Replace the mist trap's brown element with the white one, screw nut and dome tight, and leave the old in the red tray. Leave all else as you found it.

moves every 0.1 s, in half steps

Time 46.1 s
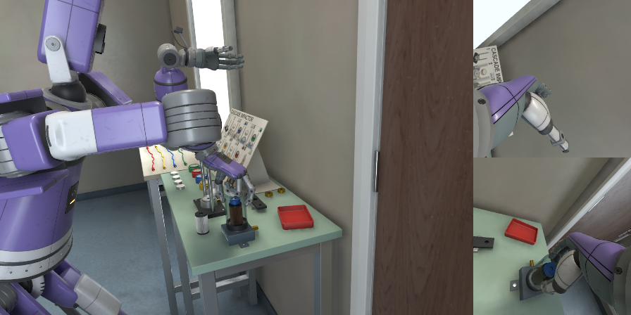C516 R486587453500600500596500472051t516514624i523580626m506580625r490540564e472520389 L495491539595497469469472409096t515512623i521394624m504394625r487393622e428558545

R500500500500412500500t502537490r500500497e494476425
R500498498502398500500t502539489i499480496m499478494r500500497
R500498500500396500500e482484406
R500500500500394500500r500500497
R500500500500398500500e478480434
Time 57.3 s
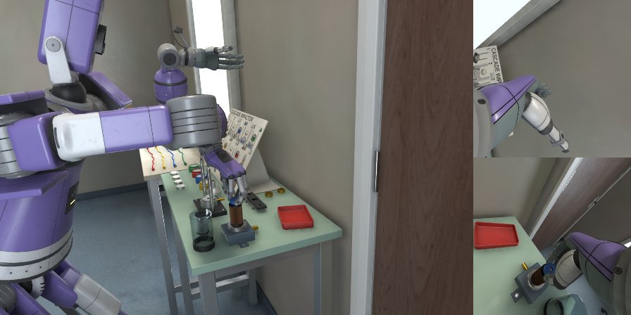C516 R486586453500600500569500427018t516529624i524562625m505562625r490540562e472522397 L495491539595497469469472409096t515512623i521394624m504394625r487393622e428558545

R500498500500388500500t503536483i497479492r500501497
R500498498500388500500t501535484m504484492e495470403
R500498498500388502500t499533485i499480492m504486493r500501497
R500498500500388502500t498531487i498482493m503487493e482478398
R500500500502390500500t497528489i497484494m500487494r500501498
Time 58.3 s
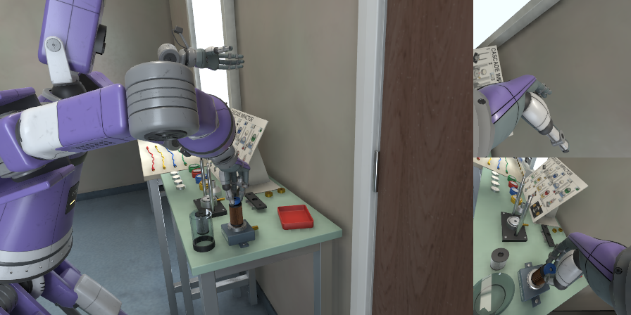C516 R486586453501600500538500592018t514529624i525562625m505563626r490543556e466509362 L495491539595497469470472409096t515512623i521394624m504394625r487393622e428558545

R502500500500442502500t501526490i497486495m500485493e504534493
R502500500500436500500e507580487
R502500498500428502500t501525491i497487495m500486494e509606498
R502498498500422502500e509604516
R502500498500410502500t501526491i497486495
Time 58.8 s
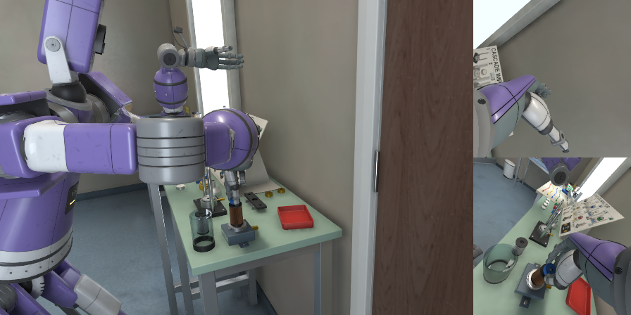C516 R486586453501600500477500597018t514529624i525562625m505562625r490543556e468528362 L495491539595497469470472409096t515512623i521394624m504394625r487393622e428558545

R502500498500396502500
R502500500500390502500
R502500500500384502500e519502617
R500500500498386500500e512482618
R500500500498388500500
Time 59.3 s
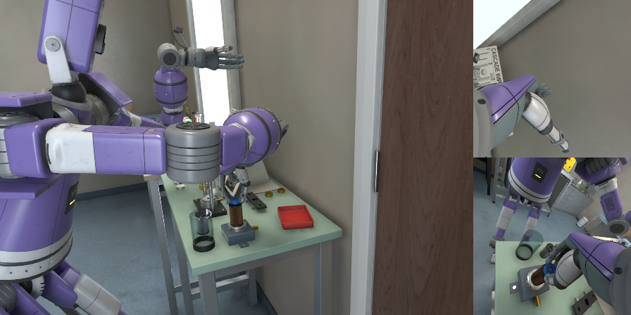C516 R486586453500600501405500532018t514529624i525562625m505563626r490543556e472532387 L495491539595497469470472409096t515512623i521394624m504394625r487393622e428558545

R502498500498388500500t501524491i496486495e494484607
R500498502498388500500
R500500502497386497500e488480581
R500498502497392497500e489472559
R500498502496428499500t501526490i498485494m501485493
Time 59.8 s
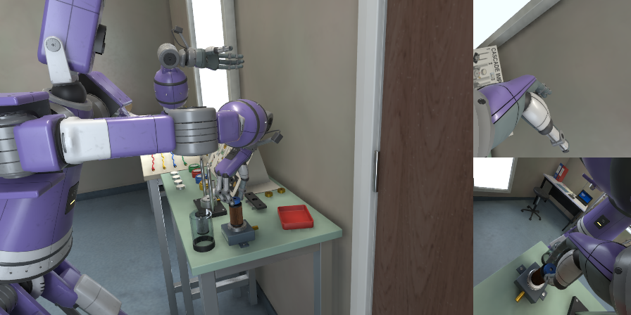C516 R486586453500600501417501444018t515529624i524562625m505562625r490543556e469528409 L495491539595497469470472409096t515512623i521394624m504394625r487393622e428558545

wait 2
R500500500500500500500
hold
Rt501521493i497489496m499488495
Rt500508498i499496499m500495498
Rt500499500i500501500m500501500
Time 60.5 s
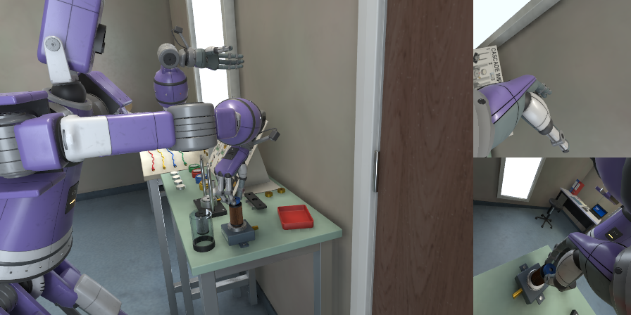C516 R486586453499600500431500427019t514528624i525562625m506563626r490543556e469527411 L495491539595497469470472409096t515512623i521394624m504394625r487393622e428558545

Rt500499500i500501500
R502500500500504500500t500499500i500502500m500502500
R500500500500512500500t500498500i500502500m500502500
R500500500500524500500t500495500i500505500m500505500r500500501
R500500500500556500500t500495500i499507500m500507499r500499505e505504479
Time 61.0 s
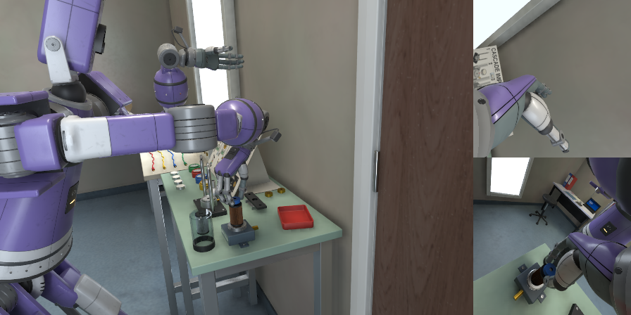C516 R486586453500600500422500438029t514523624i525567625m507568626r490543556e469528410 L495491539595497469470472409096t515512623i521394624m504394625r487393622e428558545

R500502500500586500500t501497500m500505499r500497506
R500500500500600500500t501500500i499503500r500498507
R500500498500604500500r500499505e512508421
R500500498500606500500r500500504
R500498500500606500500e503502396
